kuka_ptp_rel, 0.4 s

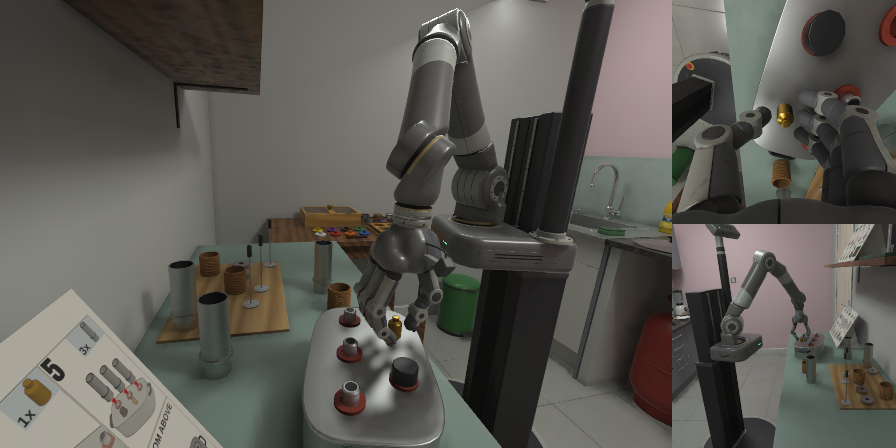R joints -28 28 34 113 -39 53 43, 342 408 131, 4 -1 -100, 94 33 3, 35, tips 0 -30 176, 30 27 178, 0 28 178, -30 27 178. Torso joints 743. Base. Camera 446 896 419, 2 -97 -24, -100 -3 4

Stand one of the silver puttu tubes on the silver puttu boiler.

PTP_REL {A1 2.13, A2 -0.85, A3 2.49, A4 -0.62, A5 -0.63, A6 2.36, A7 -0.92}
GRIP(35.5)
SET_index({index_x 0.0, index_y 1.2, index_z 0.0})
